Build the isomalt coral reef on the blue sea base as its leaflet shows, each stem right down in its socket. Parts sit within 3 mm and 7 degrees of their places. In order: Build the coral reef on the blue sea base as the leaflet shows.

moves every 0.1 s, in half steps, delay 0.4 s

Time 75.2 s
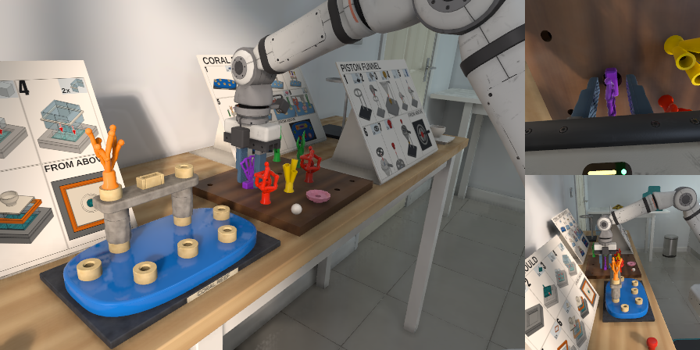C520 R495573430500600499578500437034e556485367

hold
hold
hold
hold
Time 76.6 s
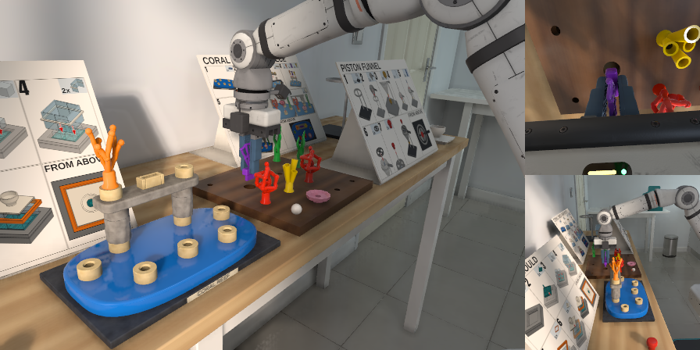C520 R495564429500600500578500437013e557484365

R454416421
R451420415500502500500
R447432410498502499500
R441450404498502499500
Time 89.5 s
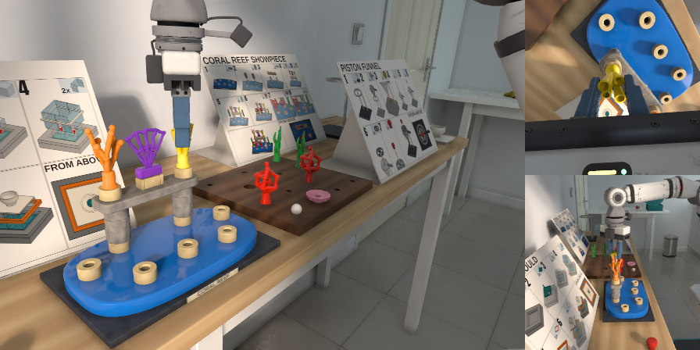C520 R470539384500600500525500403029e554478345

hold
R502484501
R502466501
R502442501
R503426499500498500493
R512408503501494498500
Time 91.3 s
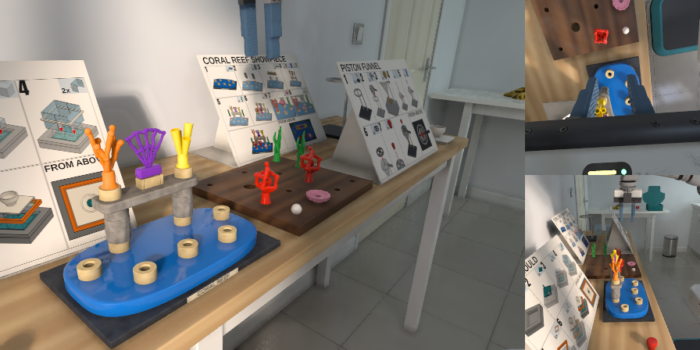C520 R502507398510599511573500432036e571471342

R565554586524440496500
R550560584529442499500
R537566583535446500500
R521574582537448504500
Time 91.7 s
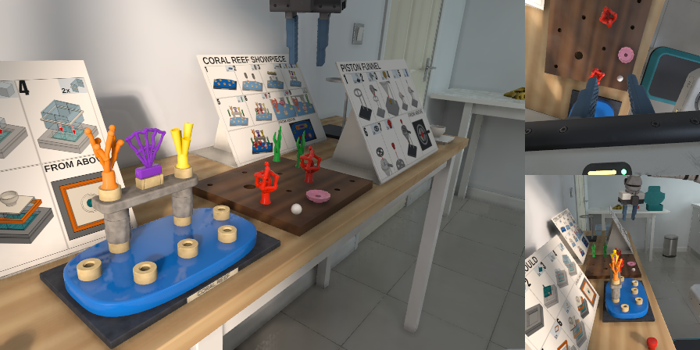C520 R520511415508597524595500470036e583468338

R509582582538454506500
R497586580530466509500
R490584571519478507500
R487568553510490503500
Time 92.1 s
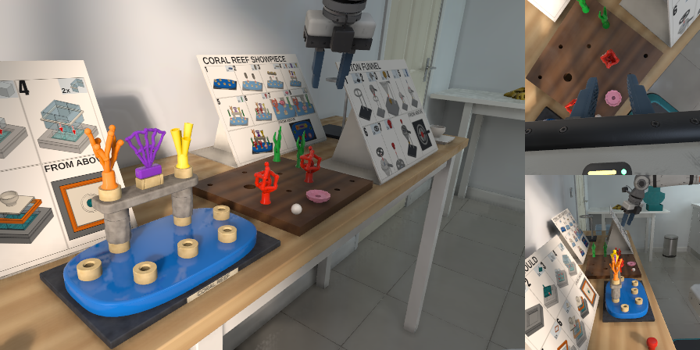C520 R531523432496591542600500510036e590467334

R489546533
R493522515502500501500
hold
hold
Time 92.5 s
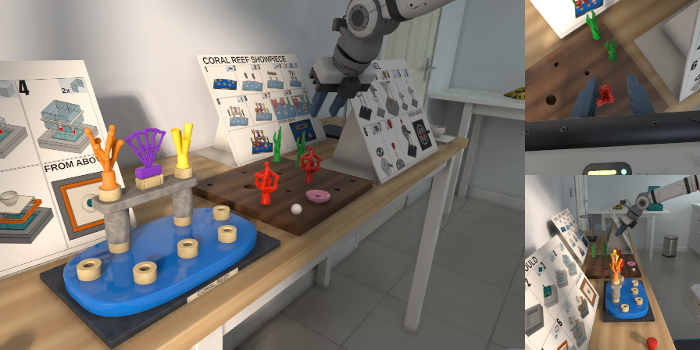C520 R531540447479580556594500535036e589468338

hold
R495512509
R491524515500498500500
R488542528
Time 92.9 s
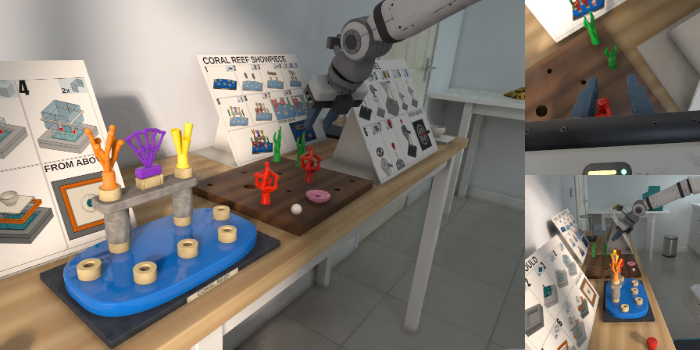C520 R530546452478579557593500536036e587469342

R486552536
R483558541
R482558543
R486552538502500501500
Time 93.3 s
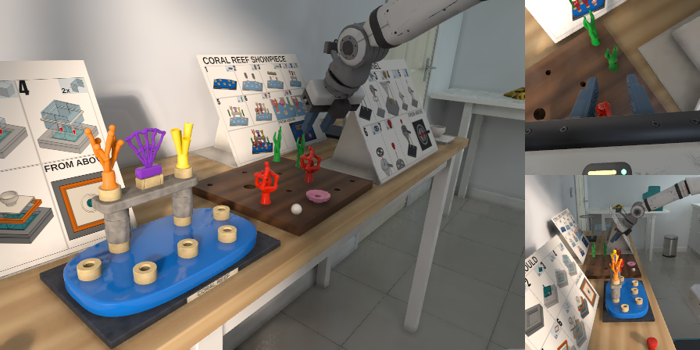C520 R529549454478579557593500537036e586469345

R489546533
R490534524
R492524516
R497512510
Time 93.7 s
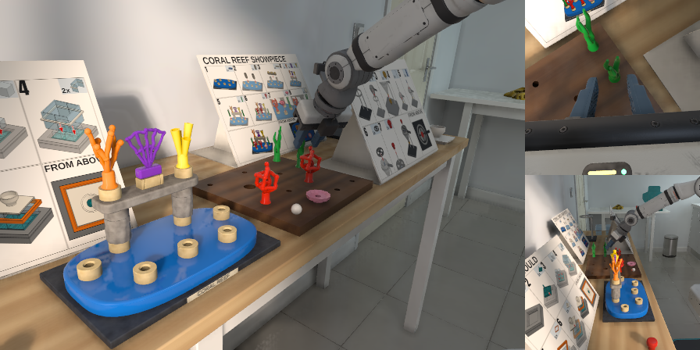C520 R525560462477579557593500537036e580473355

hold
hold
R501500498500500500464
hold
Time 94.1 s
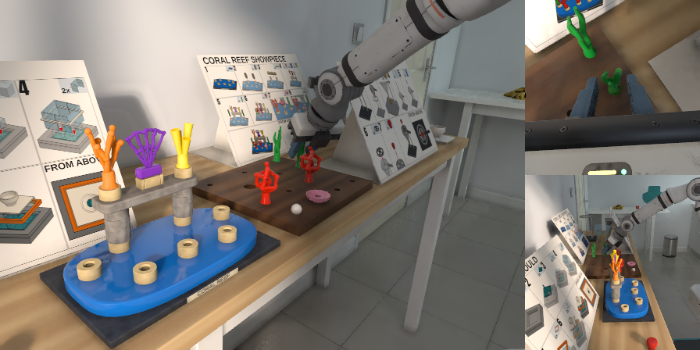C520 R523567466477579557593500537036e577476362

R500500500
hold
hold
hold
hold
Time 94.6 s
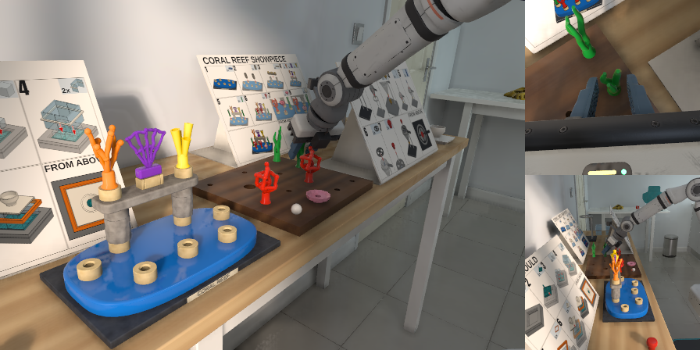C520 R524567467477579557593500537031e576476362

hold
R500486500
R500472500
R499456497
R496446491
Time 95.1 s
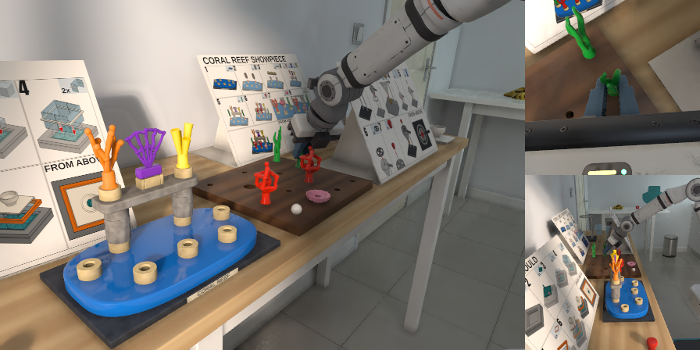C520 R524567467477579557593500537014e576476362

R484428472
R473416449
R461416425
R455426412
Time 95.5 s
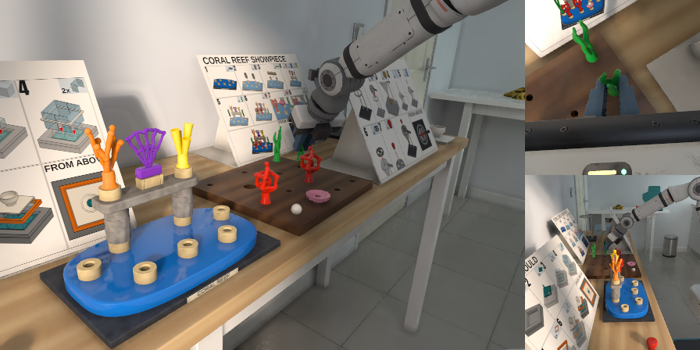C520 R523561466477579557593500537014e577475360

R449438402500502500500
R445446397
R443460393497502501500
R442472391
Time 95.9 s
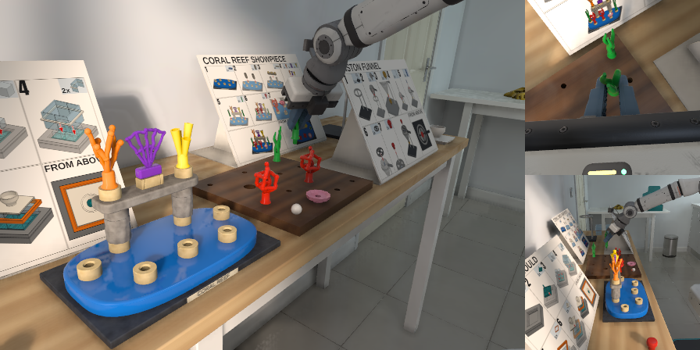C520 R518545455477579558593500537014e580471350

R441488388
R440500387500502500500
R441518388
R440530390
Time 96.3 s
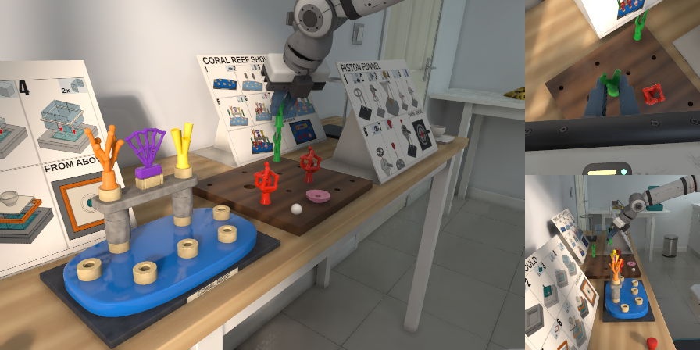C520 R507535434478579558594500535014e584468338

R444546394497500501500
R447556401
R458568419
R469572439
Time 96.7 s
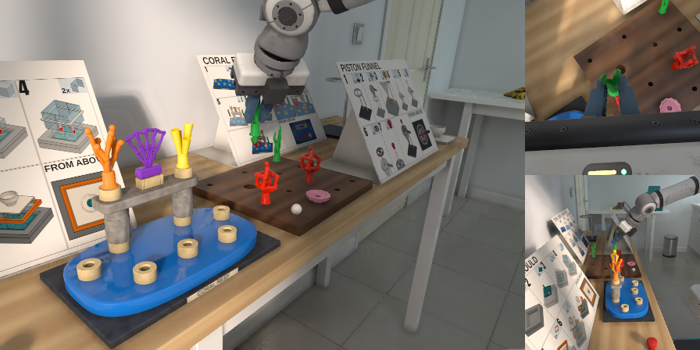C520 R495536412479578559594499534014e585467332

R483564466
R492546486
R498522496
R500508500
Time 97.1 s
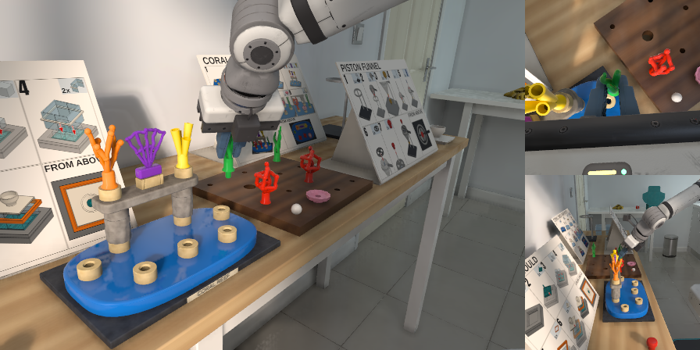C520 R486547393479578558594500534014e581468331

hold
hold
hold
R500500500
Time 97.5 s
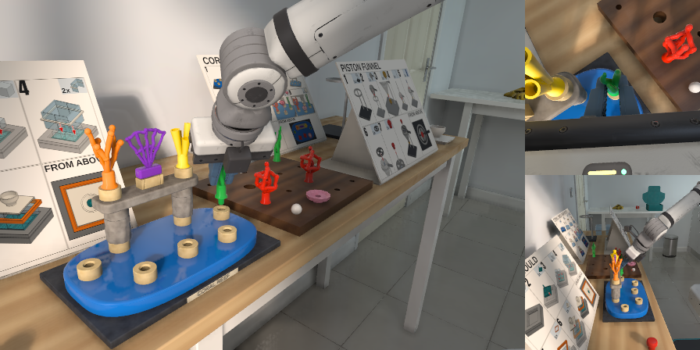C520 R484555390479579558594500534014e576469331

R500504500500502500500
R501510503501502498500
R501512503
R500512500
R500510500
R500510500
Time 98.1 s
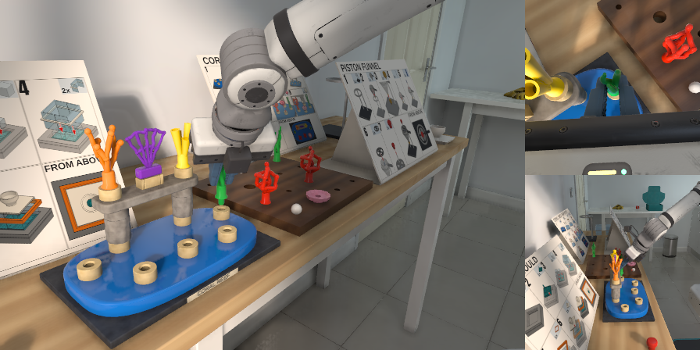C520 R484556391479579558594500534014e576469331

R500512500
R500512500
R500512500
R500510500
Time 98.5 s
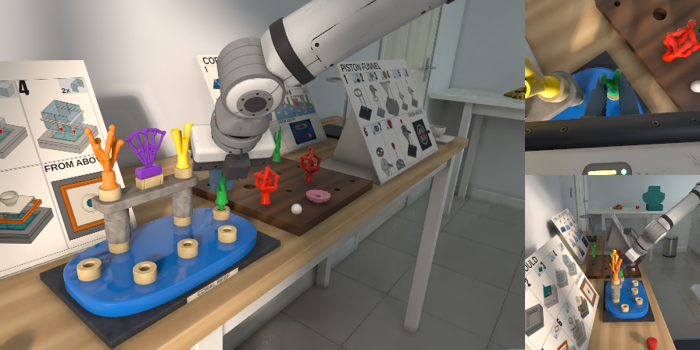C520 R484558391480579559594499533014e574469332

R501508498
hold
R500506500
hold
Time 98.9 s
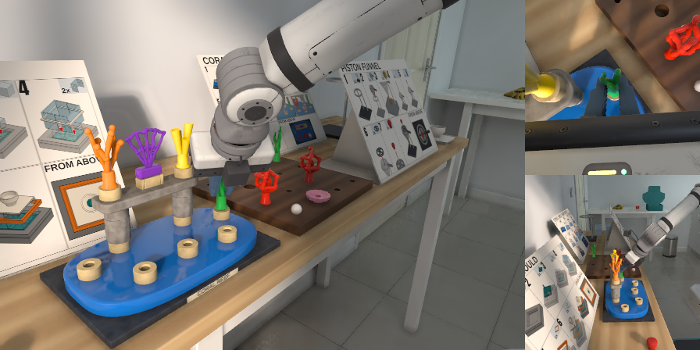C520 R484561391480579559594499533014e573470332

hold
R499504502498500499512
R499500502
hold
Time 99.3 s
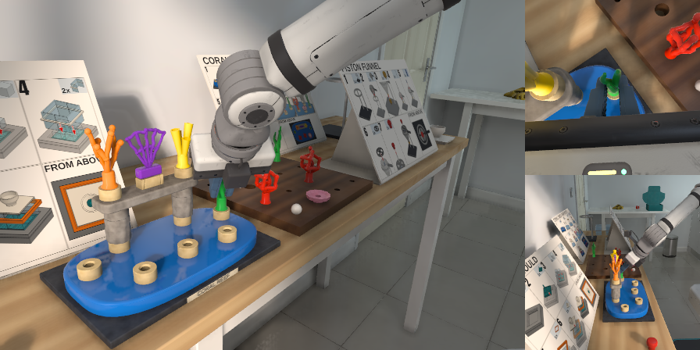C520 R484561391480578559594499533014e573470332

hold
hold
hold
hold
hold
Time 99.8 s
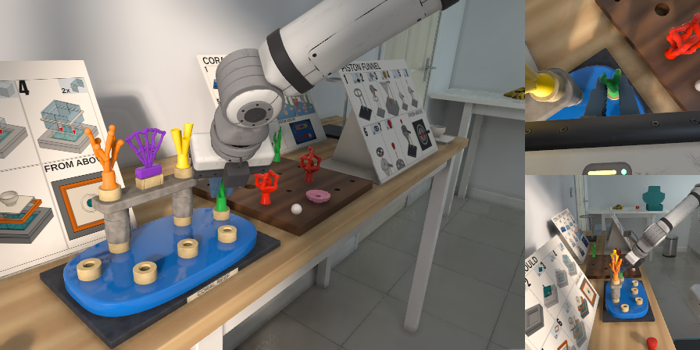C520 R484561391480579558594499533014e573470332

hold
R504486489
R509470477
R513450463
R516440458500500500511
R521430466
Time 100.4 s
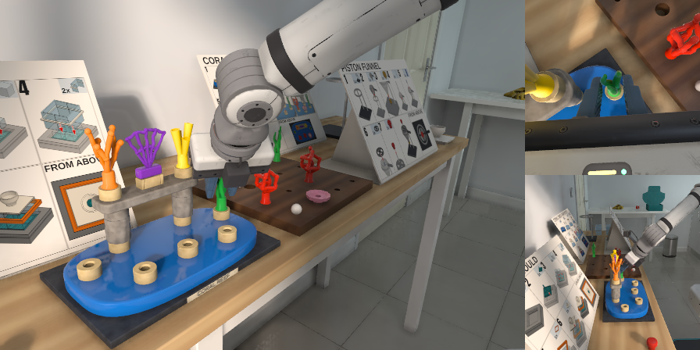C520 R484561391480579558594499533026e573470332

R526424483
R537416520498502499500
R549412555498506499500
R554418588496508500500
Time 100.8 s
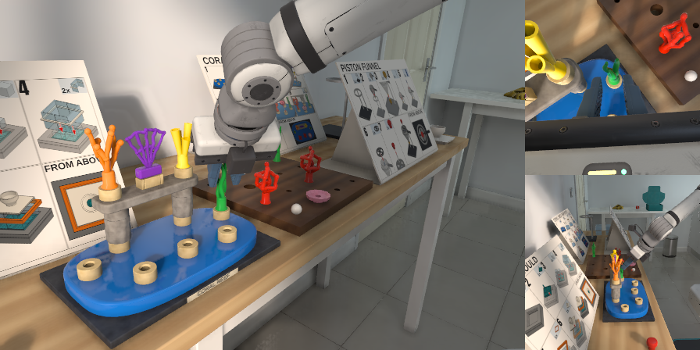C520 R486552385480579558594499533026e580468329

R554432605494510499500
R547452619494512499500
R542472625495512497500
R535494633495512497500
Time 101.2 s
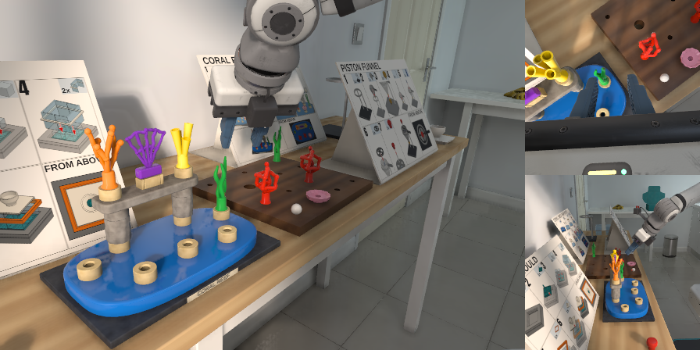C520 R494536387481579558595499532037e590467327

R528514636494512499500
R524528635494512499500
R520536633494512499500
R521544632497512498500
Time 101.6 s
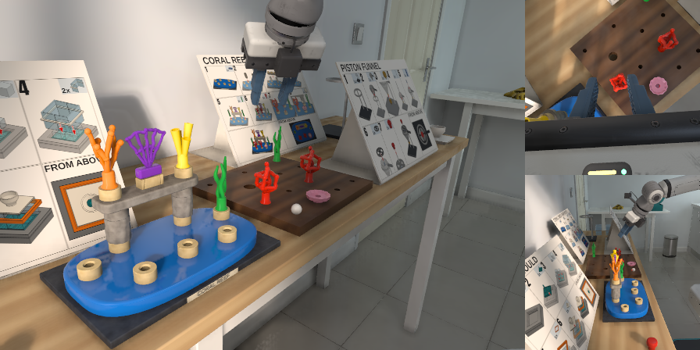C520 R503525410486582555597500525037e590467329

R521552629497510498500
R516562617498508499500
R509568601498506499500
R505562570
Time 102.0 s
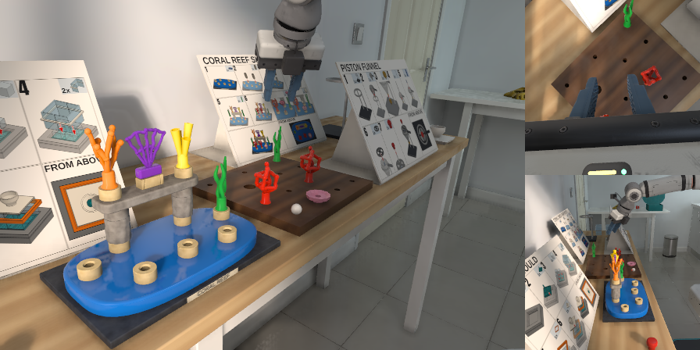C520 R508529436491585551599500517037e580469342

R500546542
R500524516502500501500
hold
hold
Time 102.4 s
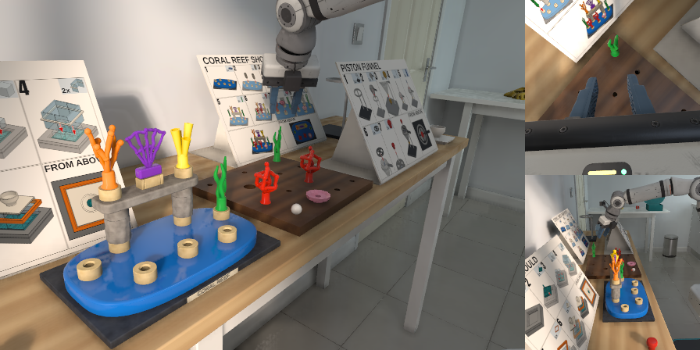C520 R512541460495587550599500511037e571476358

hold
R499508506
R499520513500498500500
R497538524
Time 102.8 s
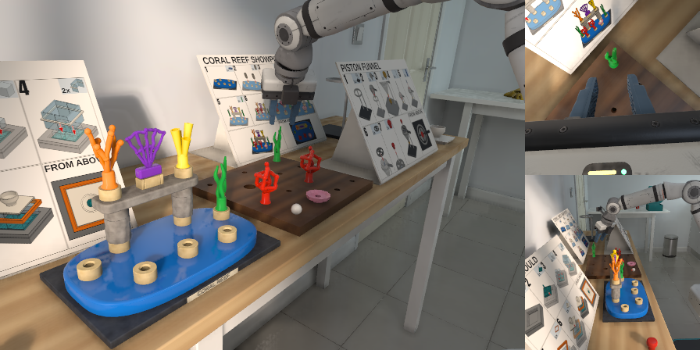C520 R512547465495587550599500511037e569478363

R496550530500498500500
R497558533500498500500
R497558533
R497550528
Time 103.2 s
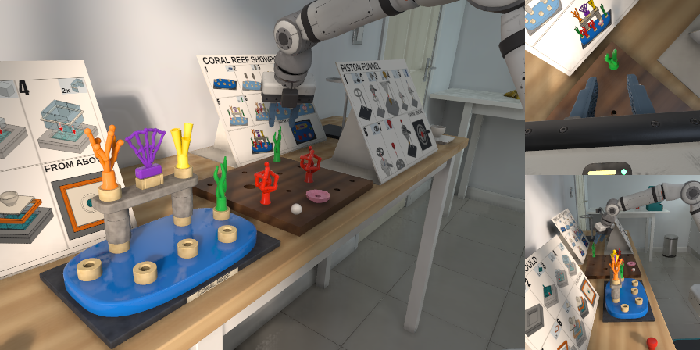C520 R512549467494587550599500512037e568479364

R496544526
R498532520
R499522513
R500510507
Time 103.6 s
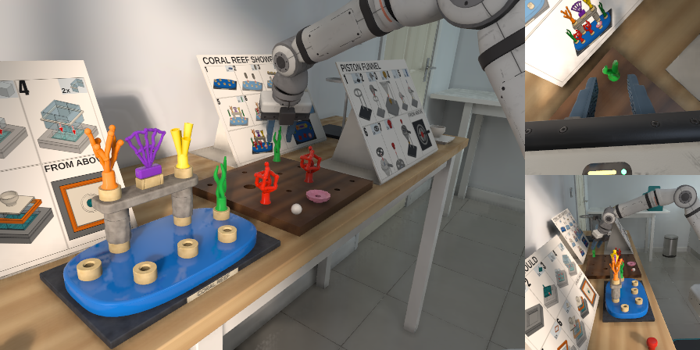C520 R511561474494587550599500513037e565483371

hold
hold
R499498497500500500463
hold
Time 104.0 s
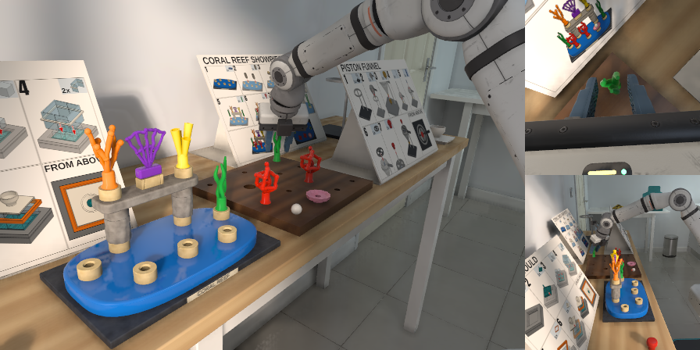C520 R510567477494587550599500513037e563487375

hold
hold
hold
hold
hold
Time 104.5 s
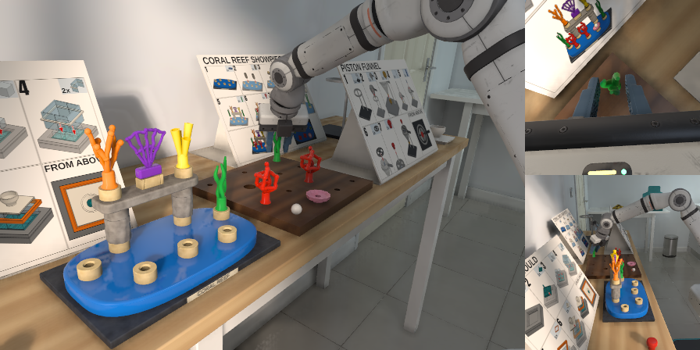C520 R510567477494587550599500513027e563487375

hold
R500486500
R500472500
R498454496
R492446486
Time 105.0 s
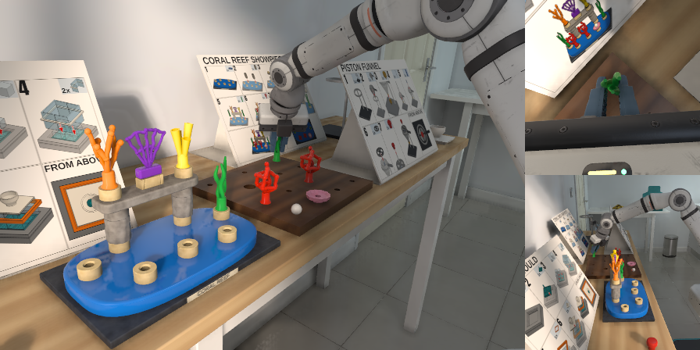C520 R510567477494587550599500513013e563487375

R478432459497500501500
R466424433496500500500
R459424408489500498500
R460434395483500497500
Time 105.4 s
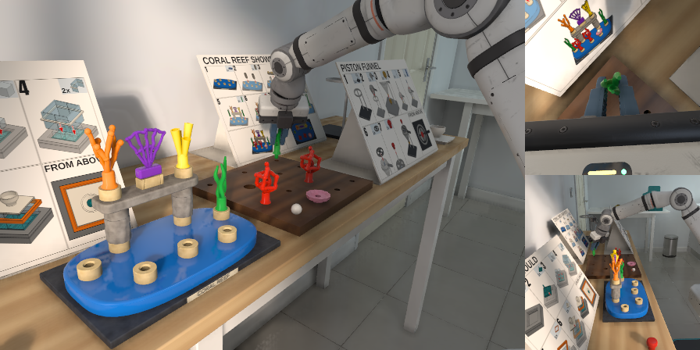C520 R510561477494587550599500513013e564486374

R467442384480502498500
R475450378480502498500
R487458371479500499500
R498466368480500498500
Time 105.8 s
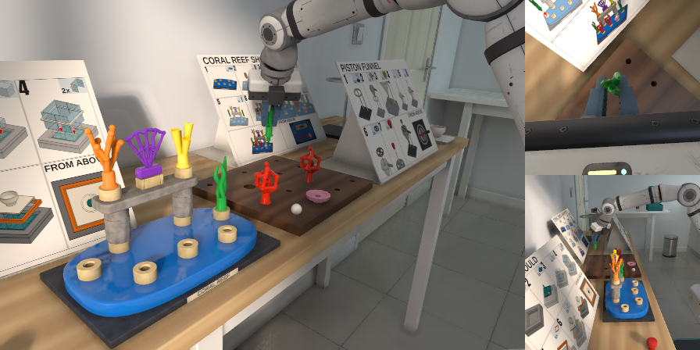C520 R503546462494589546599500513013e564481366

R507474367485500498500
R515480367
R523486369496502500500
R525490368
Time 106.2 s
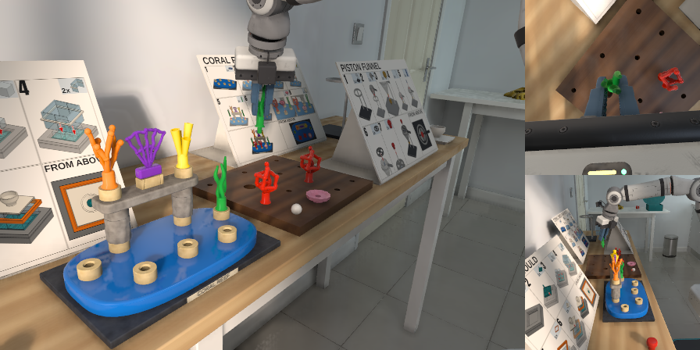C520 R499537438496594534599500512013e567476355

R524496370
R521498368
R512502367
R499504366
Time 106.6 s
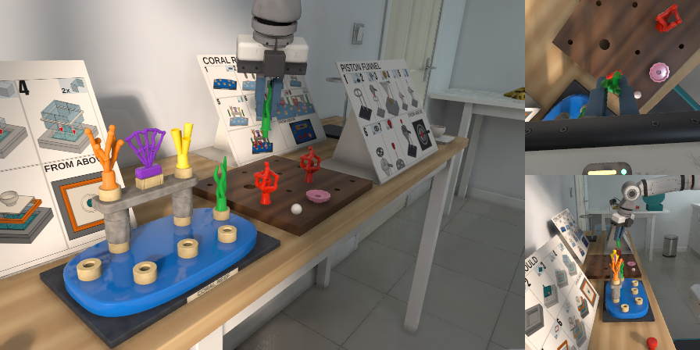C520 R503533411497595530599500511013e577470340

R477506372
R455506377
R428508394500502500500
R406508411504502500500
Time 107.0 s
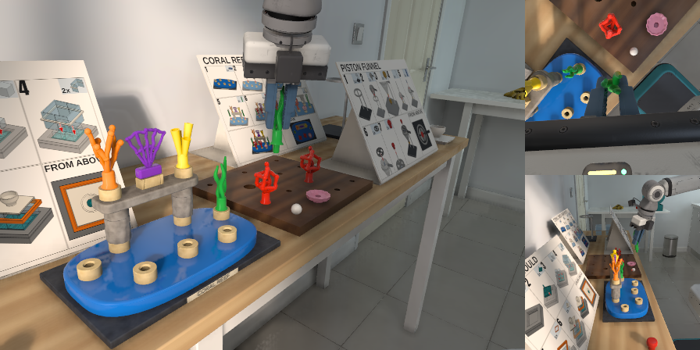C520 R506532385497595530599500511013e590467329

R388510430509502501500
R380514444513500501500
R377518457517500503500
R376526465519500504500
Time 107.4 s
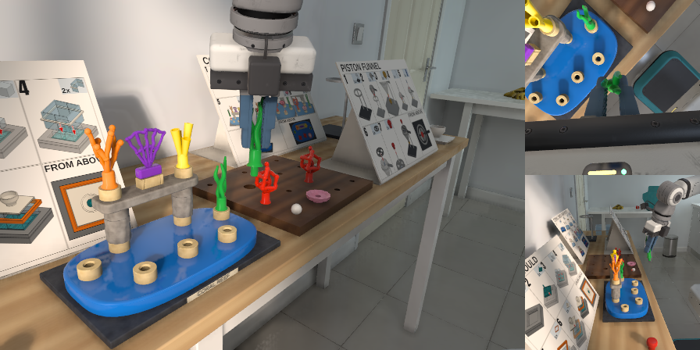C520 R496533362497595531599499510013e589467326

R379540472519500504500
R387554479517500503500
R410570486512500503500
R437580492
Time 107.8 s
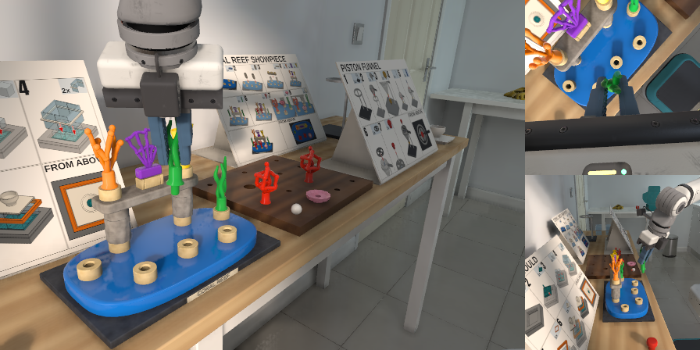C520 R472536351497592540600499509013e569471326

R467572497
R487552499
R498526499
hold
